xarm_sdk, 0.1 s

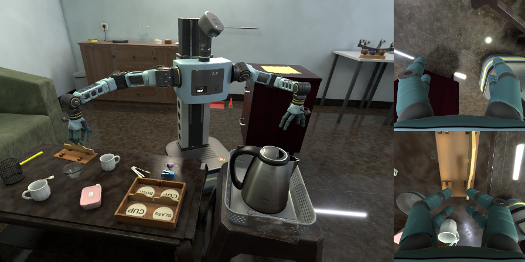R 88 -696 525, 1 1 -100, -81 59 0, 24, tips 19 -20 131, 19 20 131, -19 20 131, -19 -20 131. L 353 445 566, 0 0 -100, 0 -100 0, 112, tips 19 66 131, 19 -66 131, -19 -66 131, -19 66 131. Base. Camera 1199 -480 1117, -82 32 -47, 35 94 2
right.set_servo_cartesian([88.4, -695.9, 525.1, -180.0, 0.5, -126.2])
right.set_gripper_position(181)
right.move_thumb(18.6, -20.0, 131.1)
right.move_index(18.6, 20.0, 130.7)
right.move_middle(-18.6, 20.1, 130.9)
right.move_ring(-18.6, -20.1, 130.9)
left.set_servo_cartesian([353.5, 444.9, 565.9, 180.0, 0.1, -0.1])
left.set_gripper_position(850)
left.move_thumb(18.6, 66.1, 131.0)
left.move_index(18.6, -66.1, 131.0)
left.move_middle(-18.6, -66.1, 131.0)
left.move_ring(-18.6, 66.2, 131.0)
base.move(0.0, 0.0, 0.0)

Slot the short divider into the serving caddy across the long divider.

right.set_servo_cartesian([38.5, -726.5, 526.8, -179.9, 0.0, -127.0])
right.set_gripper_position(185)
right.move_thumb(18.6, -20.1, 131.2)
right.move_index(18.6, 20.9, 130.7)
right.move_middle(-18.6, 20.8, 130.9)
right.move_ring(-18.6, -20.0, 130.9)
left.set_servo_cartesian([353.5, 445.0, 565.6, 180.0, 0.1, -0.1])
base.move(-0.1, 0.0, 0.0)
